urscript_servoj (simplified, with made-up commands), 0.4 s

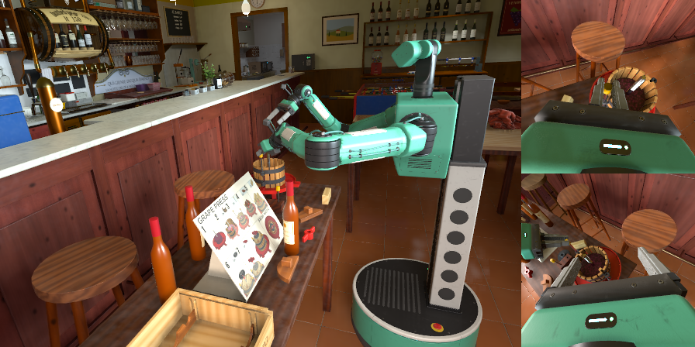R joints 63 21 -31 99 -123 83 5, 710 -72 340, 57 58 -58, 71 -71 -1, 110. L joints 95 50 -97 110 -129 40 50, 702 153 234, 73 -41 -55, -49 -87 0, 16. Torso joints 556. Base. Camera 159 1475 665, 36 -87 -35, -93 -36 -6
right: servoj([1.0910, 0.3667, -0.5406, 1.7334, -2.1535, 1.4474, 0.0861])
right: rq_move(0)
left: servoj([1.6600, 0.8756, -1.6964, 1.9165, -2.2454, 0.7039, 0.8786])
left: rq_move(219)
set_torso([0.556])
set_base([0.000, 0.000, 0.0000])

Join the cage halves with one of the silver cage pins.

left: servoj([1.6392, 0.8743, -1.6944, 1.9162, -2.2720, 0.6990, 0.8900])
left: rq_move(255)
